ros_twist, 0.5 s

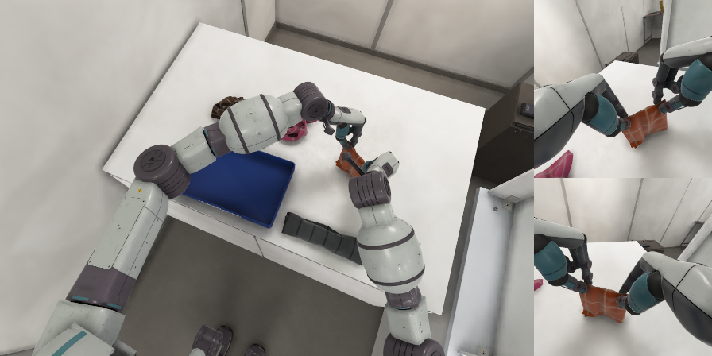R 868 -170 946, 23 26 -94, 81 -58 3, 0, tips 22 49 152, 24 71 154, 9 56 79. L 928 -88 943, -18 -29 -94, -80 59 -3, 0, tips 23 -46 153, 25 -66 155, 9 -56 79. Base. Camera 404 -83 1847, 30 20 -93, 45 -89 -4

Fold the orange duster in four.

right_twist: {linear: {x: 0.114, y: 0.043, z: 0.030}, angular: {x: -0.06, y: -0.13, z: 0.41}}
right_gripper: {position: 0.000}
right_thumb: {thumb_x: 0.003, thumb_y: 0.021, thumb_z: -0.010}
right_index: {index_x: 0.004, index_y: -0.024, index_z: -0.009}
right_middle: {middle_x: 0.000, middle_y: 0.000, middle_z: 0.000}
left_twist: {linear: {x: 0.073, y: 0.065, z: 0.029}, angular: {x: -0.06, y: -0.13, z: 0.41}}
left_gripper: {position: 0.000}
left_thumb: {thumb_x: 0.000, thumb_y: 0.000, thumb_z: 0.000}
left_index: {index_x: 0.000, index_y: 0.000, index_z: 0.000}
left_middle: {middle_x: 0.000, middle_y: 0.000, middle_z: 0.000}
cmd_vel: {linear: {x: 0.000, y: 0.000}, angular: {z: 0.000}}
